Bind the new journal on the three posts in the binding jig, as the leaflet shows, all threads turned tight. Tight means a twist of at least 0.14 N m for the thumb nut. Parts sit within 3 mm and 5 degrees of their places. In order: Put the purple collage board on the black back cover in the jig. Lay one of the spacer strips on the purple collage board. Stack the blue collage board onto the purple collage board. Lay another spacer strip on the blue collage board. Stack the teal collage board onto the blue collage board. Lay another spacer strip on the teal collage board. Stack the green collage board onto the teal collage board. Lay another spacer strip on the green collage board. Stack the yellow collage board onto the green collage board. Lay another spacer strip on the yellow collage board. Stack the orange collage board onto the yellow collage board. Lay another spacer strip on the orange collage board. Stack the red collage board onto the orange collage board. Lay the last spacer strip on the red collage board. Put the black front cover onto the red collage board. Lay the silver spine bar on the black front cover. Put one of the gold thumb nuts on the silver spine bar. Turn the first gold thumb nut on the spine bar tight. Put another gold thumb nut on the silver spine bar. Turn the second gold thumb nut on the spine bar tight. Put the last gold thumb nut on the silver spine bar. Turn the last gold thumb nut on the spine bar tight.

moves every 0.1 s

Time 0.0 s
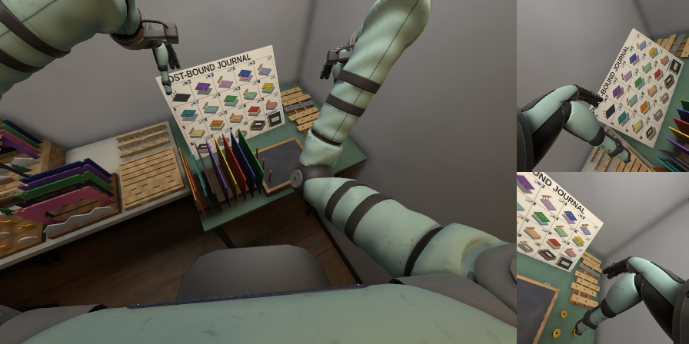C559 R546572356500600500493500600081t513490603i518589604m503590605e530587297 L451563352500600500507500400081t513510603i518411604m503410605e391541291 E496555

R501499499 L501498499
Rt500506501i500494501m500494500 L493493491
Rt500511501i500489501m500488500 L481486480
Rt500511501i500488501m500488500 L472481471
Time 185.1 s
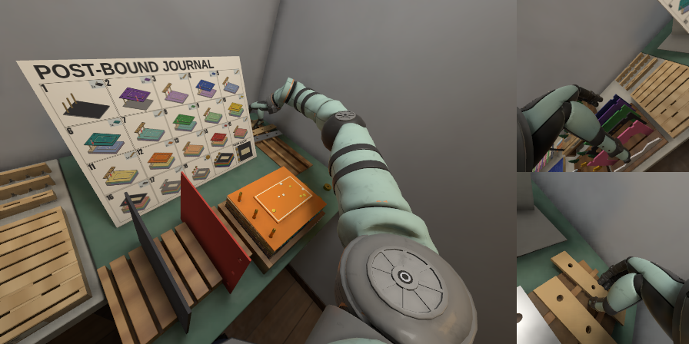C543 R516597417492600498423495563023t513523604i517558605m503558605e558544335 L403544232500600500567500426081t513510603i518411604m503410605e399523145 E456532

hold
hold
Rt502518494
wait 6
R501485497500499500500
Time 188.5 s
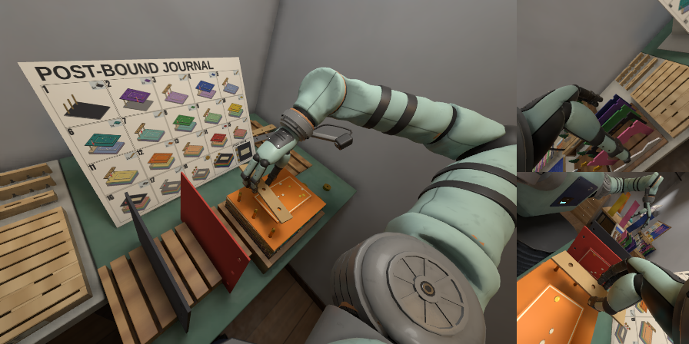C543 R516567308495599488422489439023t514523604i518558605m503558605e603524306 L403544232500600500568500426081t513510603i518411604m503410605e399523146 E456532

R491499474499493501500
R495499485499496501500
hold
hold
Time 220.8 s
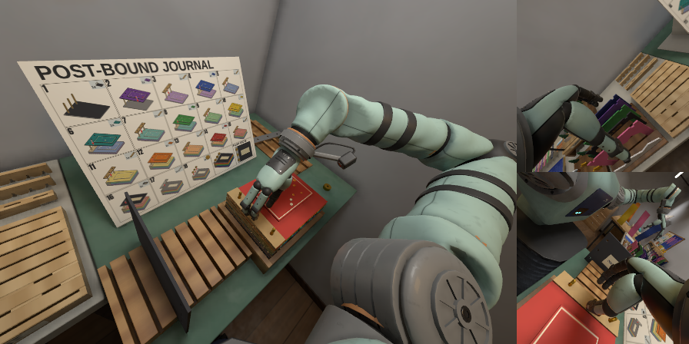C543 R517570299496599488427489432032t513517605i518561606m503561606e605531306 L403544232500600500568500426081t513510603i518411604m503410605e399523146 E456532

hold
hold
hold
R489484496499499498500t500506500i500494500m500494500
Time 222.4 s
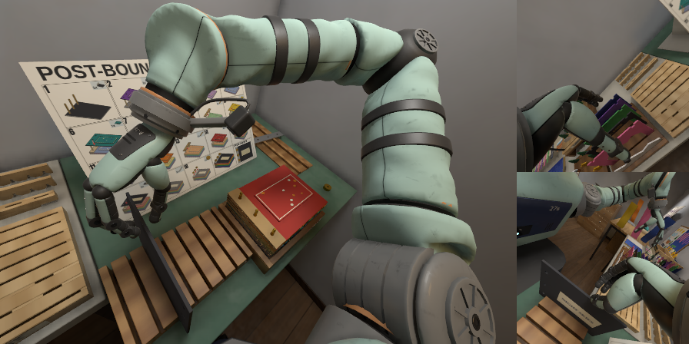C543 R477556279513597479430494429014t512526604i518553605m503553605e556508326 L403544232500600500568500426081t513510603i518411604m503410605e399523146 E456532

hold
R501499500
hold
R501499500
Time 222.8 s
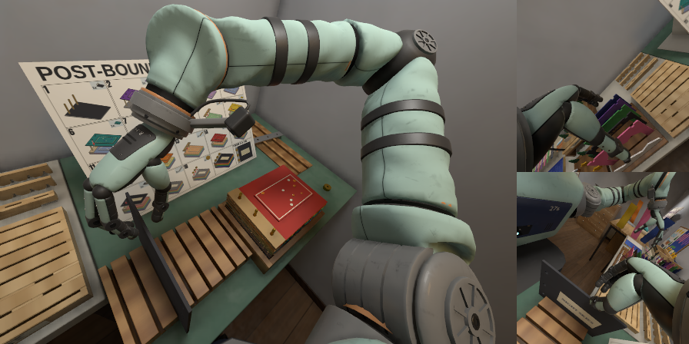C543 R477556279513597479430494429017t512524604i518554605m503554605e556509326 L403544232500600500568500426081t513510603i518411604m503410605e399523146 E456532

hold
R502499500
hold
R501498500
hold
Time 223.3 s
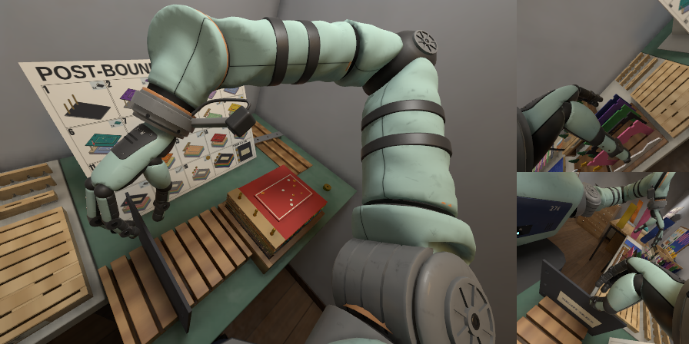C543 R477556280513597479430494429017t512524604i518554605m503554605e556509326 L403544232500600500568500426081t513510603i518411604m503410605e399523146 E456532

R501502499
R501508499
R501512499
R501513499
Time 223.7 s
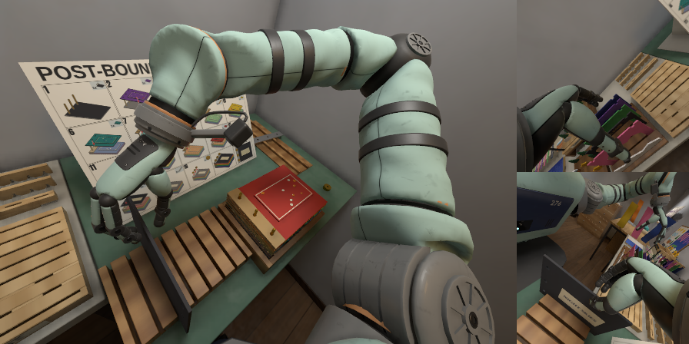C543 R477561279513597479430494429017t512524604i518554605m503554605e555510327 L403544232500600500568500426081t513510603i518411604m503410605e399523146 E456532

R501512499
R501511500
R501507500
R501502499
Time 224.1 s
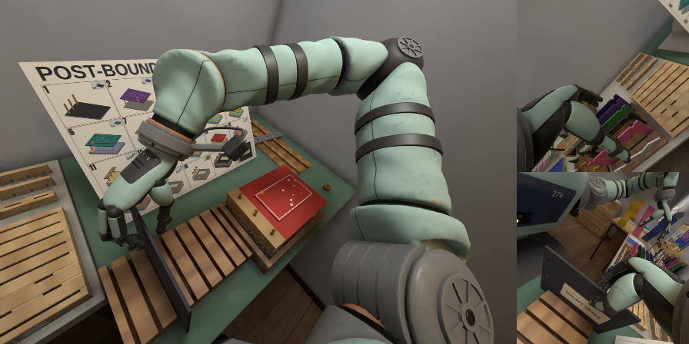C543 R477565279513597479430494429017t512524604i518554605m503554605e554511328 L403544232500600500568500426081t513510603i518411604m503410605e399523146 E456532

hold
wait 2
Rt500505500i500495500m500496500
hold
Ri500495500m500496500
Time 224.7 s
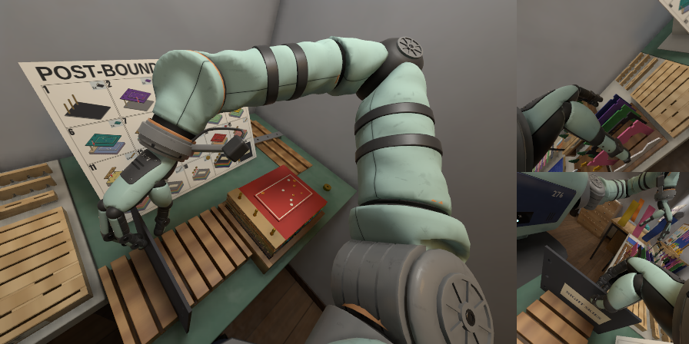C543 R477565279513597479430494429010t512528604i518550605m503551605e554511328 L403544232500600500568500426081t513510603i518411604m503410605e399523146 E456532

Rt500504500i500495500m500495500
Rt500504500i500495500
Rt500504500i500494500m500495500
Rt500504500i500499499m500495500
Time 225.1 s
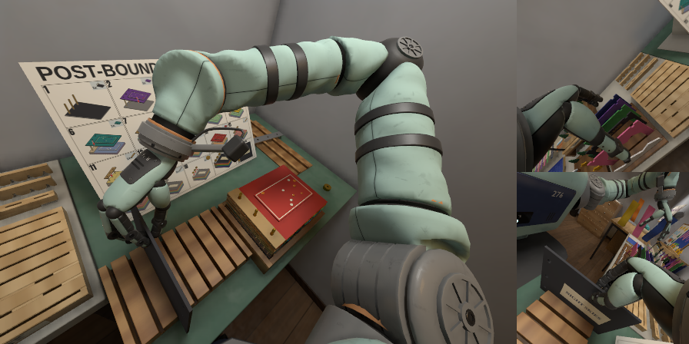C543 R477565279513597479430494429002t512532604i518546606m503546605e554511328 L403544232500600500568500426081t513510603i518411604m503410605e399523146 E456532

Ri500500499m500495500
Rt501508497i499492497m500498498
Rt502516493i499486495m500496497
Rt503523488i498482492m501493495
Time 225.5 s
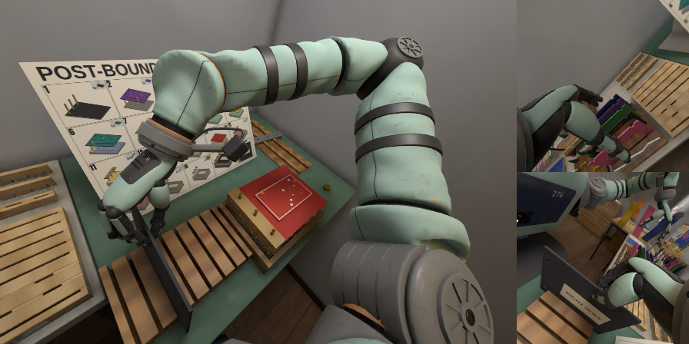C543 R477565279513597479430494429000t513534604i519545606m503545605e554511328 L403544232500600500568500426081t513510603i518411604m503410605e399523146 E456532

R501499500t503522489
Ri497483492m501492496
hold
hold
Rt503521490i498488495
Rm500493496
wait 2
Rt502521490
Rt501522490i496490496
hold
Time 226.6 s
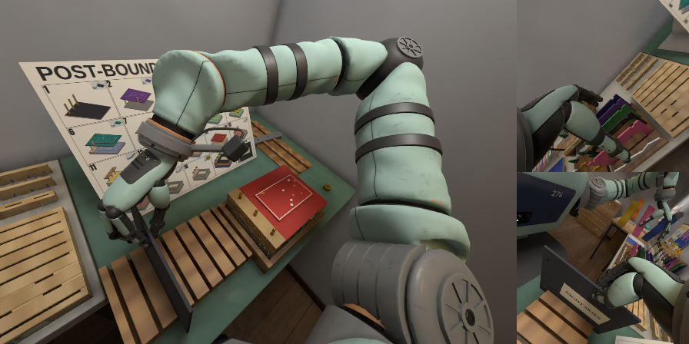C543 R477565279513597479429494429000t513534604i519545606m504545605e554511328 L403544232500600500568500426081t513510603i518411604m503410605e399523146 E456532

hold
hold
hold
R501485500e502494497
R502470501e505490494
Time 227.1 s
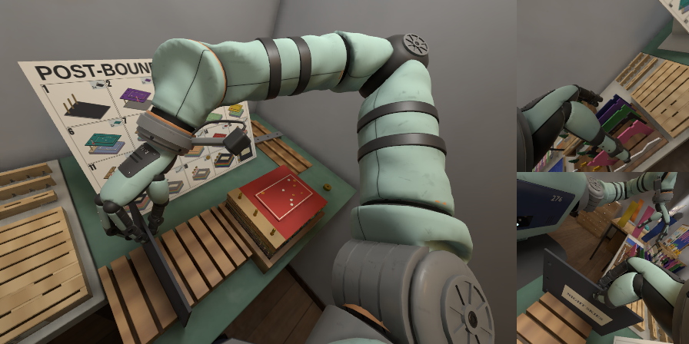C543 R477561279512597479430493429000t513535604i517546606m504546605e555510327 L403544232500600500568500426081t513510603i518411604m503410605e399523146 E456531

R503458501e506489493
R503449501e505487492
R503446501e503486492
R503449501499501499500e500487492
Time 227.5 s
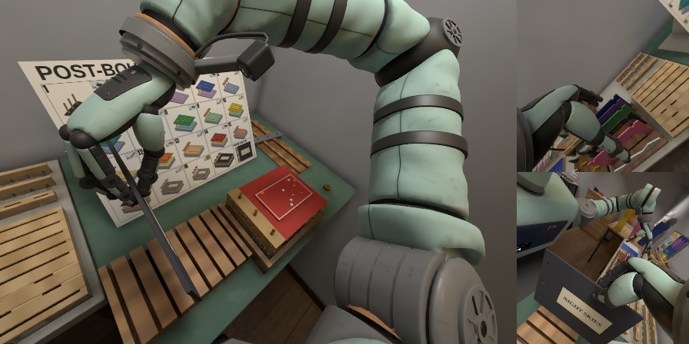C543 R478539280512597479429493430000t513535604i517547606m504546605e558505323 L403544232500600500568500426081t513510603i518411604m503410605e399523146 E456531

R505464504499504494500
R508481507499508489500
R512489511499510486500
R515491514499511485500
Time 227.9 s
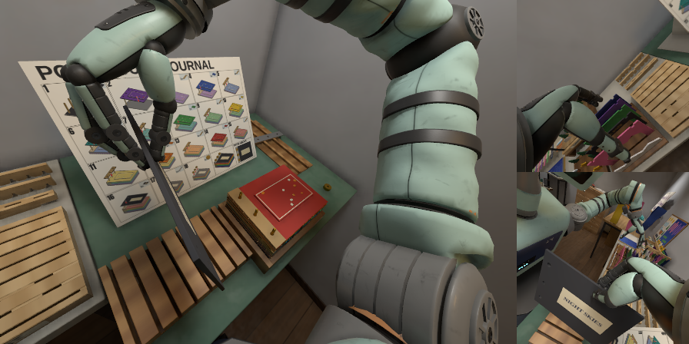C543 R482531284526593475421505439000t513535604i517547606m504546605e559501321 L403544232501600500568500426081t513510603i518411604m503410605e399523146 E456532

R518492515499511485500
R520493517500511486500
R520495519500511486500
R520497520499511485500
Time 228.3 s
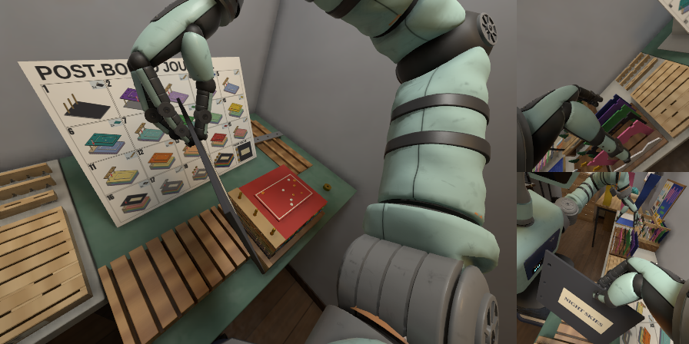C543 R491529292540586467414522453000t513535604i517547606m504546605e563501320 L403544232500600500568500426081t513510603i518411604m503410605e399523146 E456532

R521500520499511485500
R521501521500511485500
R521503521500511485500
R521505521499510485500
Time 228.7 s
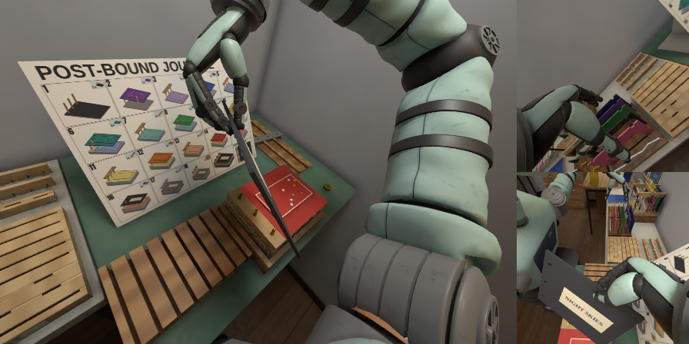C543 R500529301551575458415540467000t513535604i517547606m504546605e568504320 L403544232500600500568500426081t513510603i518411604m503410605e399523146 E456532

R521507521499510485500
R520510522500511485500
R520512522500511485500
R520513521500510485500
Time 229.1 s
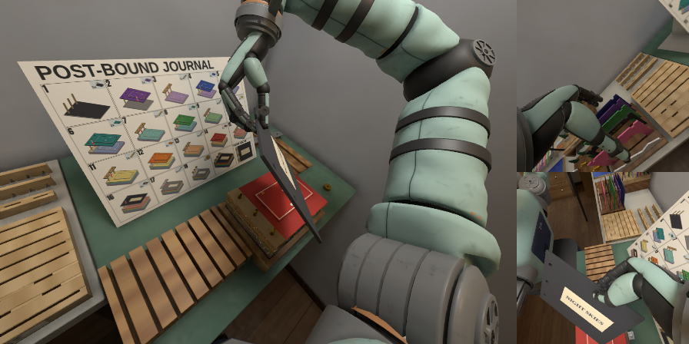C543 R509534310559561447421559481000t513535604i517547606m504546605e571507321 L403544232500600500568500426081t513510603i518411604m503410605e399523146 E456532

R519515521500510485500
R519518521499510485500
R518520521499511485500
R518521521500511485500
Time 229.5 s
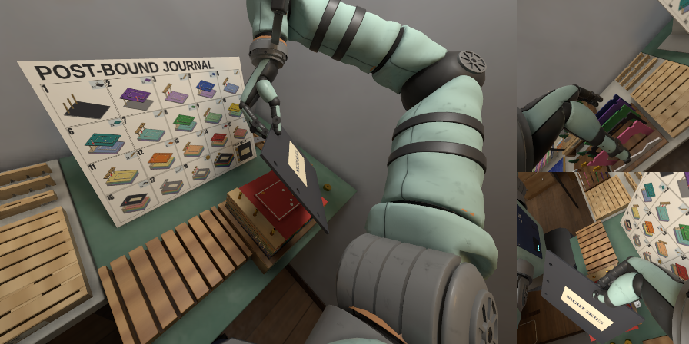C543 R517542319561547436434575492000t513535604i517547606m504546605e574510322 L403544232500600500568500426081t513510603i518411604m503410605e399523146 E456532

R517522520500510485500
R516524519500510485500
R515525518500510485500
R514525517499510486500
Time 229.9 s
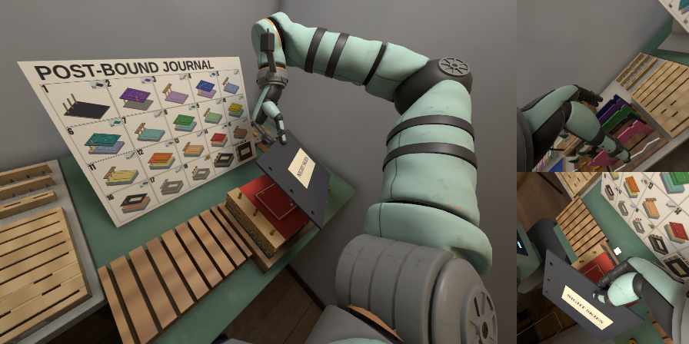C543 R524552328558532426452588500000t513535604i517547606m504546605e573513323 L403544232500600500568500426081t513510603i518411604m503410605e399523146 E456532

R513526516499511486500
R512526515500511485500
R510524512500510486500
R507520509500509487500
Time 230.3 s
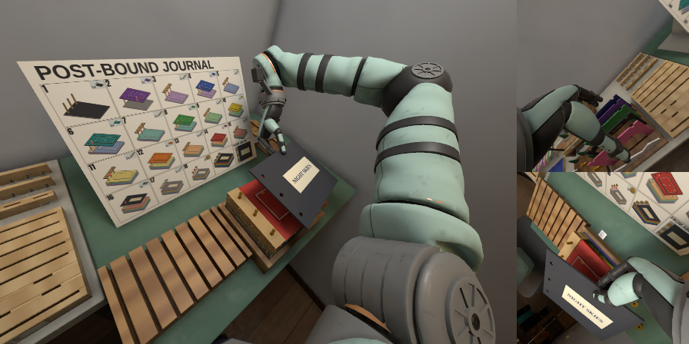C543 R528564334551519416472596505000t513535604i517547606m504546605e570516326 L403544232500600500567500426081t513510603i518411604m503410605e399523145 E456532

R505514506500507490500
R503508503500505493500
R502503500500503496500
hold
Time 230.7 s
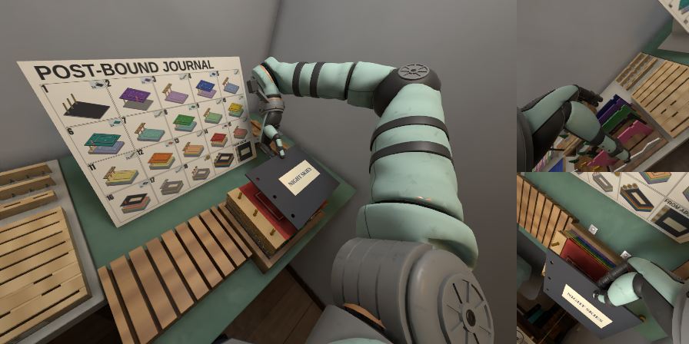C543 R529567335546514412482598506000t513535604i517547606m504546605e568517327 L403544232500600500567500426081t513510603i518411604m503410605e399523145 E456532

hold
hold
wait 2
R500498498
hold
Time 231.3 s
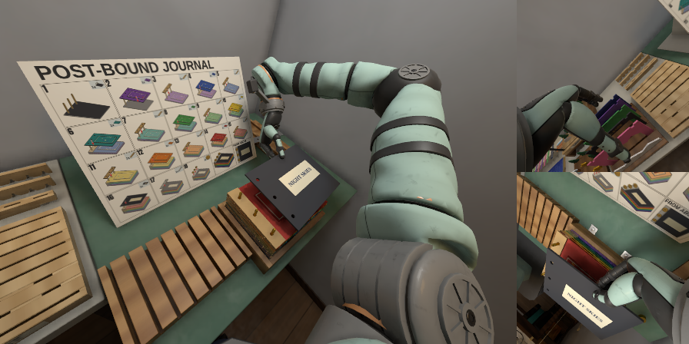C543 R529567335547514413482598506000t513535604i517547606m504546605e568517327 L403544232500600500568500426081t513510603i518411604m503410605e399523146 E456532

R500498498
hold
hold
R495500495500502498500
R491501491499504496500
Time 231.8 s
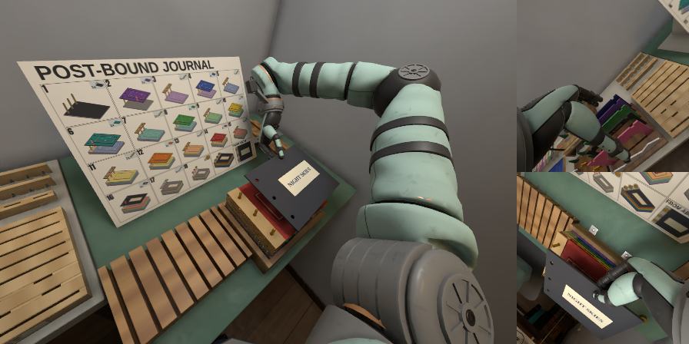C543 R528567334546513412483598506000t513535604i517547606m504546605e568517327 L403544232500600500568500426081t513510603i518411604m503410605e399523146 E456532

R490501489498505495500
R491501489499505496500
R494502491500503498500
R496502494500501499500
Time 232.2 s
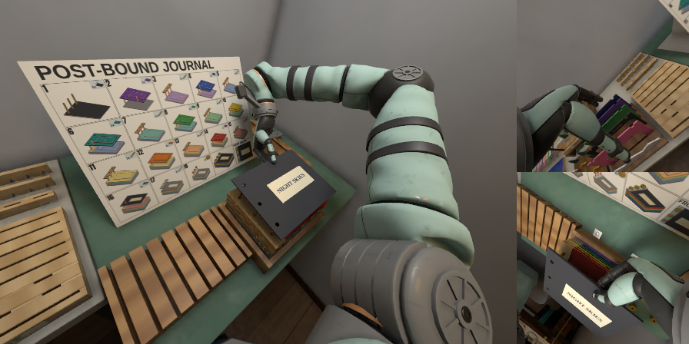C543 R524568330541510409489599505000t513535604i517547606m504546605e567518328 L403544232500600500567500426081t513510603i518411604m503410605e399523145 E456532

R499502497500501499500
R500503498
R501503499
R501503499501500499500
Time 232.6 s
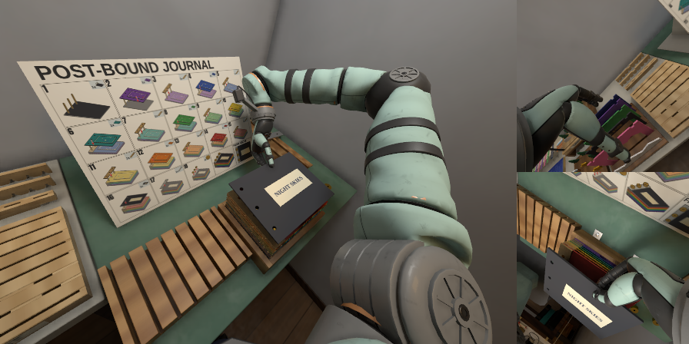C543 R523570329540509409490599505000t513535604i517547606m504546605e566519328 L403544232500600500568500426081t513510603i518411604m503410605e399523146 E456532

R500502499502500498500
R500500498503500497500
R500500498503500496500
R500500498502500495500
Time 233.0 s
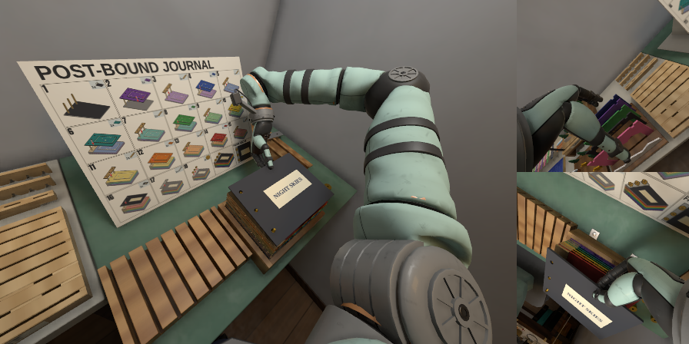C543 R523572329541511409494599509000t513535604i517547606m504546605e566519329 L403544232500600500568500426081t513510603i518411604m503410605e399523146 E456532

R500501499501500494500
R500501499501500494500
R500500499501501496500
hold
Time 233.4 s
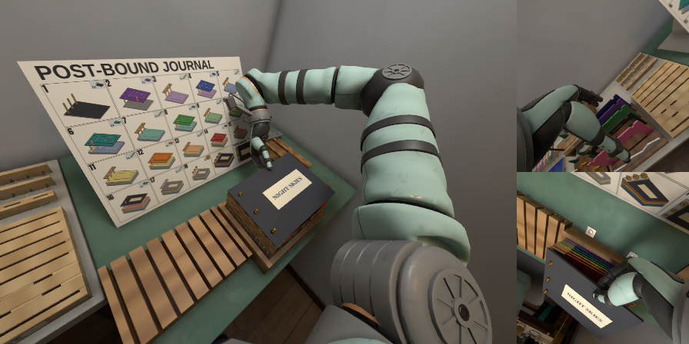C543 R523572329541509409502599511000t513535604i517547606m504546605e563519329 L403544232500600500568500426081t513510603i518411604m503410605e399523145 E456532

hold
R501498501501499502500t503516493i499491497m500494497
R501497504502499503500t501505498i500497499m500498499
R501498507504499504500t500499500i500501500m500501500
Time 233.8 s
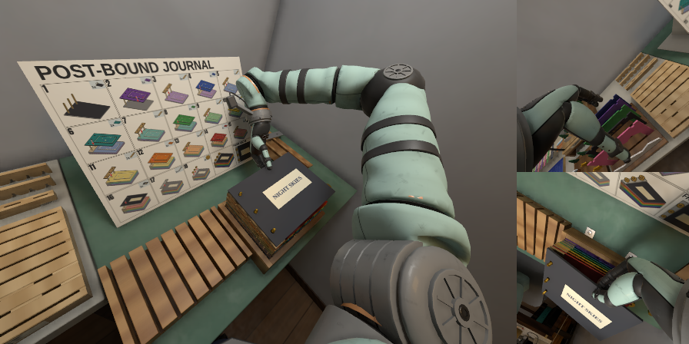C543 R523572330541511410500599512000t514535604i517547606m504546605e564519329 L403544232500600500568500426081t513510603i518411604m503410605e399523146 E456532

R500500511505499506500t499499500i500501500m500501500
R500501514505499507500t499498500i500501500m500501500
R501501514506499508500t499498500i500502500m500501499
R500498512507498509500t500494500i500507499m500505499
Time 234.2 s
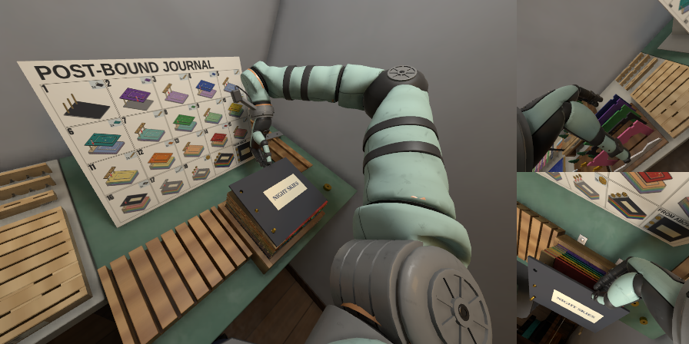C543 R523573336541522412490597520004t513532604i517549606m504549605e566519329 L403544232500600500567500426081t513510603i518411604m503410605e399523145 E456532

R499494510508498509500i500505499m500506499
R499494506505498506500t500495500m499504500
Rm499501501
Ri500499500
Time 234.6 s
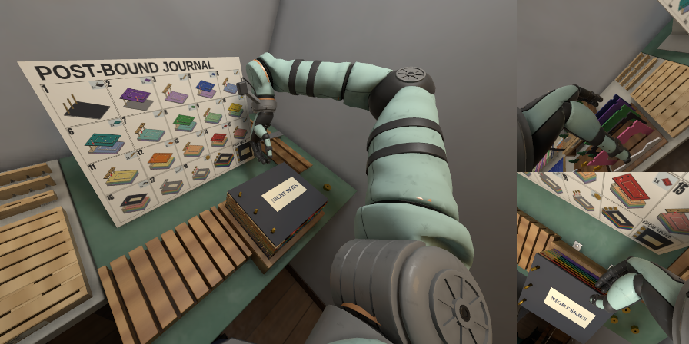C543 R522572339541532415481594527014t513527604i517554606m504554605e567519328 L403544232500600500568500426081t513510603i518411604m503410605e399523146 E456532

Rm500499500
R501499500501500500500t500496501i500503500m500502500
R503497505506500503500t500493501i500506500m500506500
R504495512510500507500m500506500
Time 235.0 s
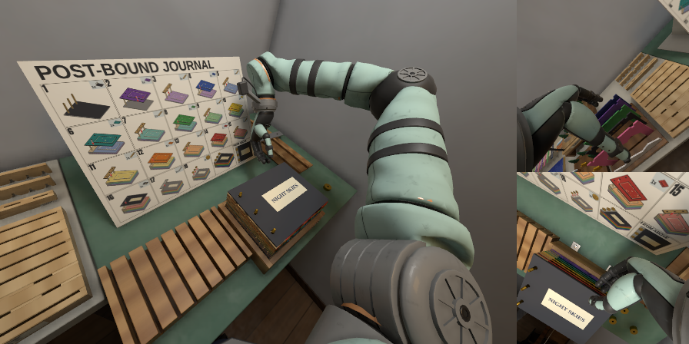C543 R522573340540536416479593530019t513524605i517555606m503555605e569519327 L403544232500600500567500426081t513510603i518411604m503410605e399523145 E456532

R506494521513499509500t500496500
R507495529515499509500
R508497533515499509500
R508499535515498510500
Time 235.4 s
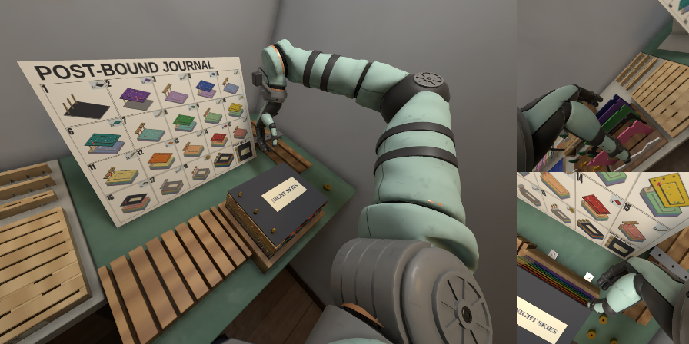C543 R525572353535558426467581548027t513520605i517559606m503559605e573519326 L403544232500600500568500426081t513510603i518411604m503410605e399523146 E456532

R508501536515498510500
R508502536515499510500
R508503536516499510500
R507505536516498509500
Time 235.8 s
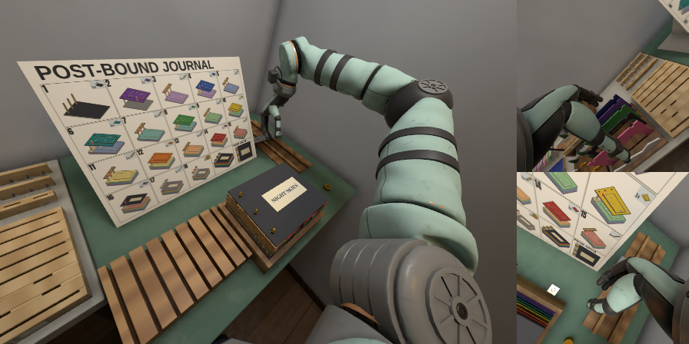C543 R528574370526577442455562564027t513520605i517559606m503559605e577521325 L403544232500600500567500426081t513510603i518411604m503410605e399523146 E456532

R506506534516498509500
R506508533516499510500
R506509531516499510500
R506509530516499510500
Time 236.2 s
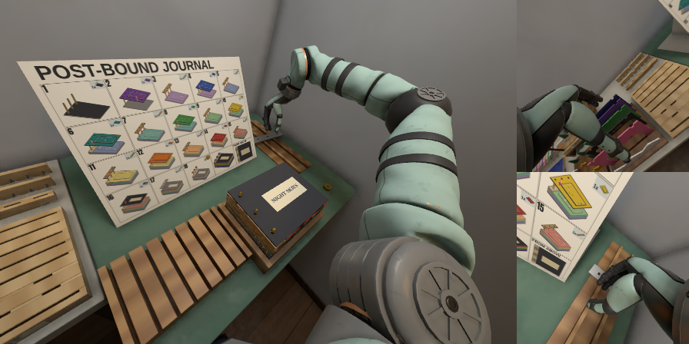C543 R530578386515591462446539574027t513520605i517559606m503559605e579524325 L403544232500600500567500426081t513510603i518411604m503410605e399523145 E456532

R505510527516499510500
R504511525516499510500
R503512521515499510500
R502511516515499510500
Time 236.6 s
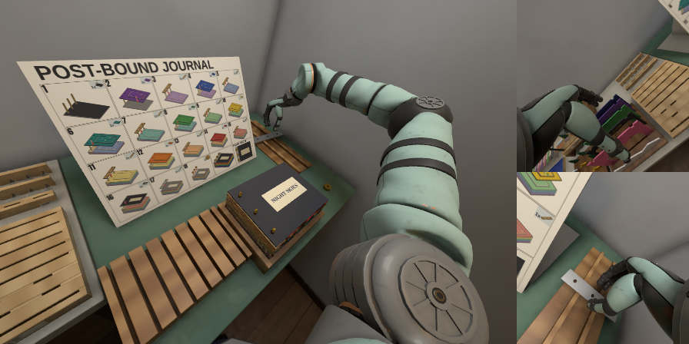C543 R531584398502599484441514579027t513520605i517559606m503559605e582527324 L403544232500600500567500426081t513510603i518411604m503410605e399523145 E456532

R502508510513499508500
R501504504510499506500
R501501500
R500499499502500502500
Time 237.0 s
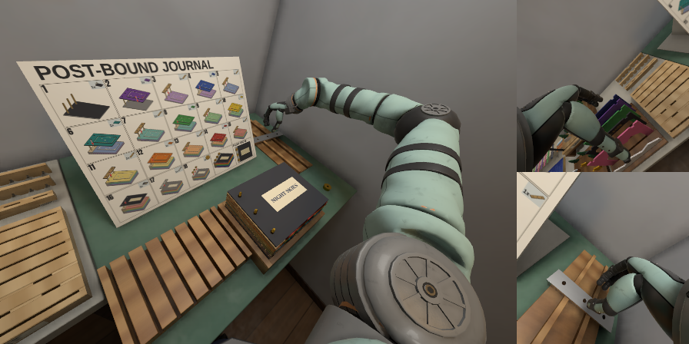C543 R531586401493600498439497579027t513520605i517559606m503559605e586528323 L403544232500600500568500426081t513510603i518411604m503410605e399523146 E456532

hold
hold
R502508496
R502517495
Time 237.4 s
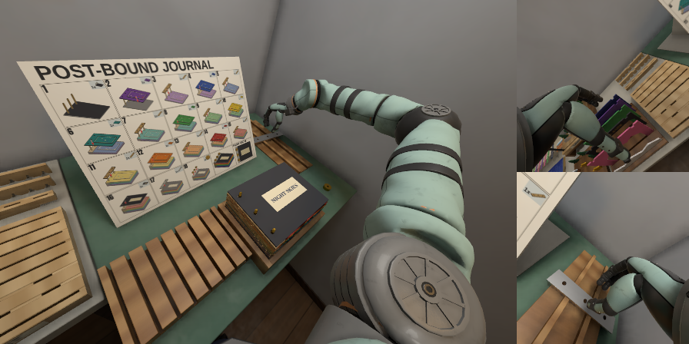C543 R531588401492600499439496579027t513520605i517559606m503559605e586528322 L403544232500600500568500426081t513510603i518411604m503410605e399523146 E456531

R502517497500499500500
R501515498
R500511499500500500500
R500508499
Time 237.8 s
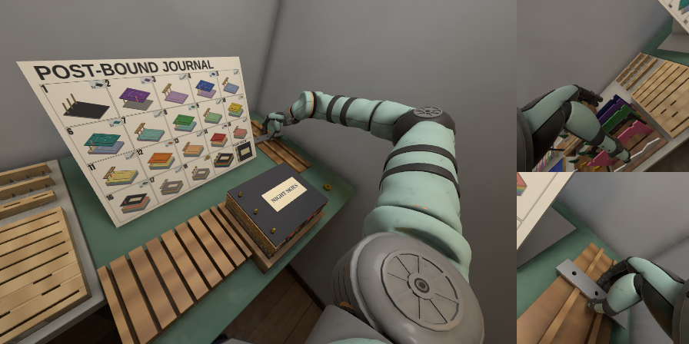C543 R532596401492600499439496579027t513520605i517559606m503559605e586530323 L403544232500600500568500426081t513510603i518411604m503410605e399523146 E456532

hold
hold
R500498498i501500500
hold
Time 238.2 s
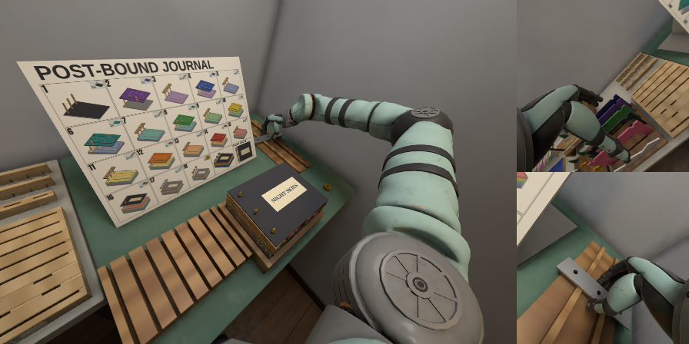C543 R532597400492600498439496579027t513519605i518559606m503559605e585530324 L403544232500600500568500426081t513510603i518411604m503410605e399523146 E456532

hold
Rt500506500i500494500m500495500
hold
Rt500501500i500498500m500499500
Rt500508498i499496498m500499499
Rt501516495i499491497m500497498
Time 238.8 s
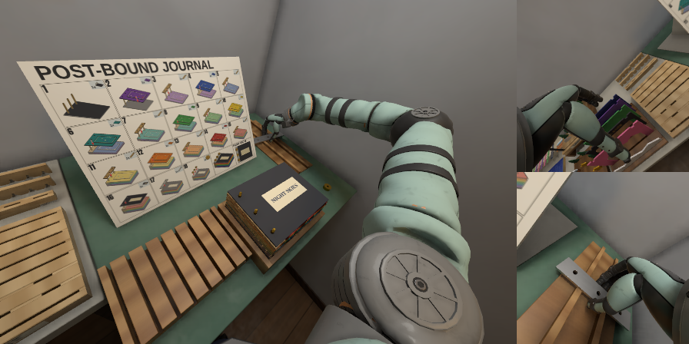C543 R532597400492600498439497579024t513521605i518557606m503558605e585530324 L403544232500600500568500426081t513510603i518411604m503410605e399523146 E456532

Rt502521493i499487496m500494497
hold
Ri500486496m500493498
hold
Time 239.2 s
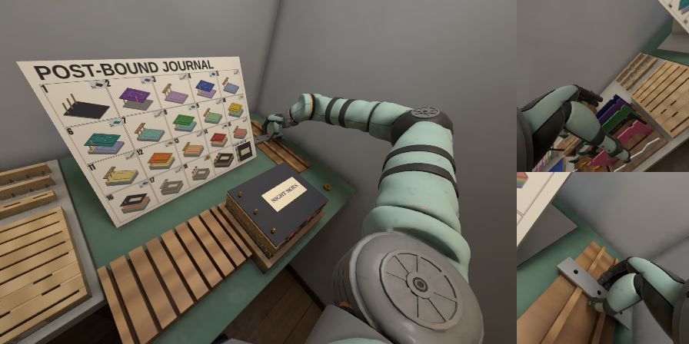C543 R532597400492600498439497579023t513522604i518557605m503558605e585530324 L403544232500600500567500426081t513510603i518411604m503410605e399523146 E456532

hold
Rt503519494i499489497
hold
hold
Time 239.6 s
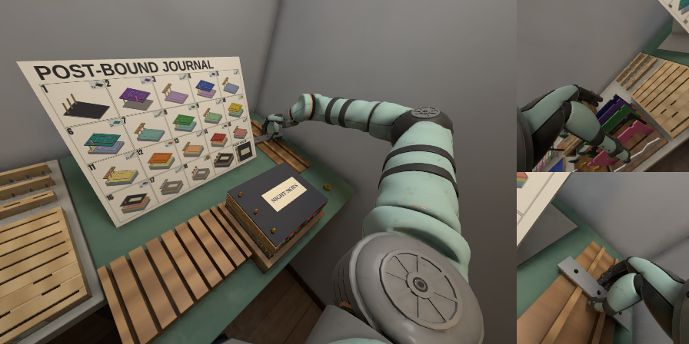C543 R532597400492600498439497579023t514522604i518557605m503557605e585530323 L403544232500600500568500426081t513510603i518411604m503410605e399523146 E456532

Rt501519494
hold
Rt500519494i500491498
hold
